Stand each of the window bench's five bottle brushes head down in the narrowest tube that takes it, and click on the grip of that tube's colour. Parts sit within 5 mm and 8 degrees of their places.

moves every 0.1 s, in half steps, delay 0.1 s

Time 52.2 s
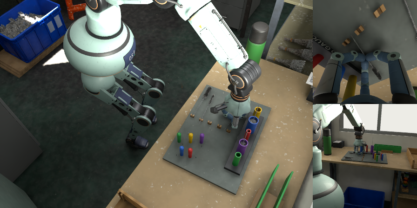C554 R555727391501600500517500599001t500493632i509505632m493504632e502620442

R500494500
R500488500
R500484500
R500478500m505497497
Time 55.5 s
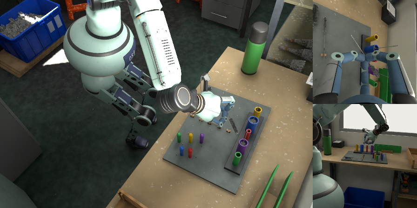C554 R545694379574561527548480415000t500493632i507504632m493504633e474606428

R513472455555552478500
R512472452558550475500
R510472448559548473500
R510476445562544473500
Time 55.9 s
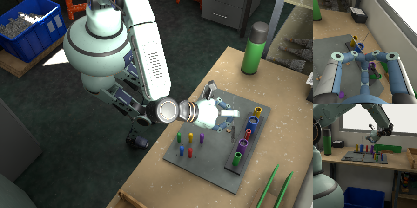C554 R548688370589541518515511402000t500493632i507504632m493504633e472610424

R509478447563540471500
R505482445563538471500
R503486445563536471500
R500492453556530474500
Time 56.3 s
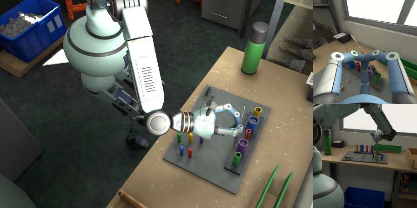C554 R550682357599517503493555417000t500493632i507504632m493504633e471617420

R500494463545522478500
R500498476533516485500
R501500486521510488500
R499500492512506494500
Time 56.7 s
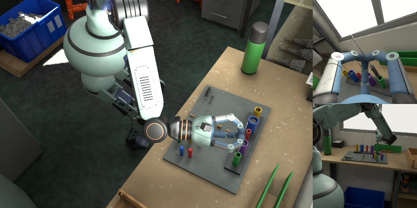C554 R550680348599503488491582443000t500493632i507504632m493504633e471621418

R499500494
R500500497501502498500
hold
hold
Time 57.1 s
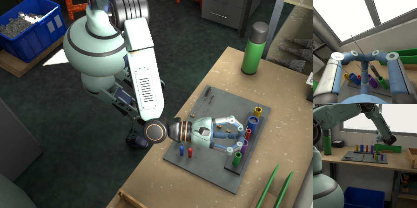C554 R550680346599500485492585448000t500493632i507504632m493504633e471622418

R502500501
hold
hold
R503510500
R507520497500498503500
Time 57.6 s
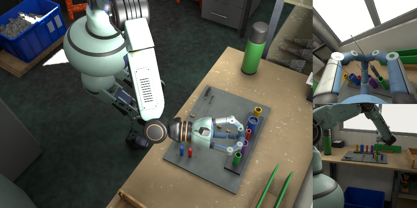C554 R550681346599500485492585448000t500493632i507504632m493504633e472623418

R506524499
R502528501
R500530500
R500530500
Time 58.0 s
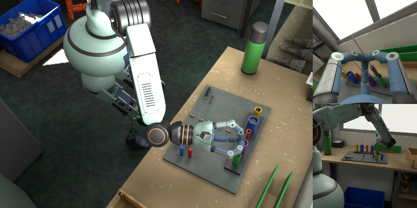C554 R551686346599501486492585448000t500493632i507504632m493504633e472626417

R500538500
R500542500499500504500
R498534499503500520500
R500520500506500536500
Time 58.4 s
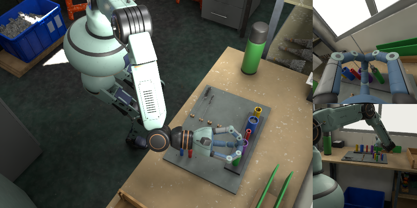C554 R551694346599505486489585448000t500493632i507504632m493504633e473632415

R500510500506502549500
R500508500506502556500
R500508500508500557500
R501508498509500553500
